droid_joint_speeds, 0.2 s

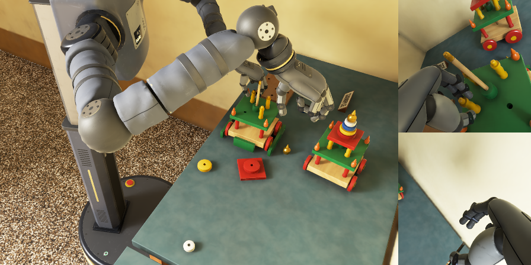R joints 111 66 -84 99 -98 82 -147, 559 -351 536, 0 0 -100, 100 0 0, 48, tips 15 16 124, 23 78 125, 6 79 125, -10 40 66, -21 39 59. L joints 42 45 -76 121 9 -78 78, 472 144 162, 9 1 -100, -100 -2 -9, 18, tips 15 -30 124, 24 -63 126, 7 -63 125, -10 -40 65, -22 -40 58. Torso joints 850. Base. Camera 447 -990 1101, -10 69 -71, 99 15 0

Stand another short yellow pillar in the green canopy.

[0.00, 0.00, 0.00, 0.00, 0.00, 0.00, 0.00, 0.50, 0.000, 0.000, 0.000, 0.000, 0.000, 0.000, 0.000, 0.000, 0.000, 0.000, 0.000, 0.000, 0.000, 0.000, 0.000, 0.12, 0.02, 0.12, 0.09, 0.32, -0.14, -0.12, 0.81, 0.000, 0.000, 0.000, 0.000, 0.000, 0.000, 0.000, 0.000, 0.000, 0.000, 0.003, 0.008, 0.000, 0.000, 0.000, 0.000, 0.000, 0.000, 0.00]
